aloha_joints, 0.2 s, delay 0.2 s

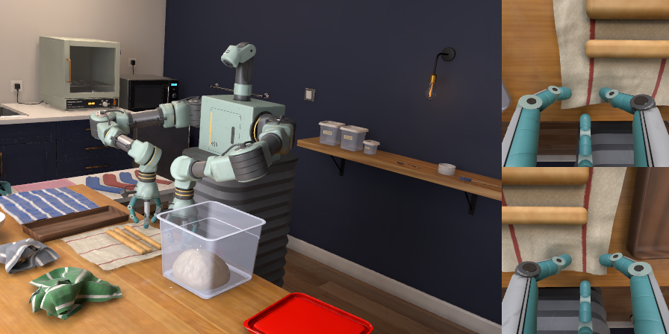R joints 82 27 -103 123 -135 96 9, 368 -83 915, 0 0 -100, -50 -87 0, 49, tips 0 -32 146, 28 16 146, -28 16 147. L joints 88 32 -111 126 -131 87 11, 369 124 915, 1 0 -100, 50 -87 0, 49, tips 0 32 146, 28 -16 146, -28 -16 146. Torso joints 436. Base. Camera 1334 1316 1579, -70 -67 -25, -70 71 9
[1.539, 0.566, -1.941, 2.198, -2.280, 1.519, 0.188, 0.34, 0.000, 0.032, 0.146, 0.028, -0.016, 0.146, -0.028, -0.016, 0.146, 1.434, 0.469, -1.801, 2.150, -2.351, 1.679, 0.163, 0.34, 0.000, -0.032, 0.146, 0.028, 0.016, 0.146, -0.028, 0.016, 0.147, 0.436, 0.000, 0.000, 0.000]

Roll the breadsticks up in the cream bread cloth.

[1.531, 0.564, -1.942, 2.185, -2.279, 1.510, 0.182, 0.22, 0.000, 0.024, 0.144, 0.019, -0.011, 0.143, -0.018, -0.010, 0.143, 1.429, 0.466, -1.802, 2.137, -2.350, 1.672, 0.155, 0.21, 0.000, -0.024, 0.144, 0.017, 0.010, 0.143, -0.017, 0.010, 0.143, 0.436, 0.000, 0.000, 0.000]
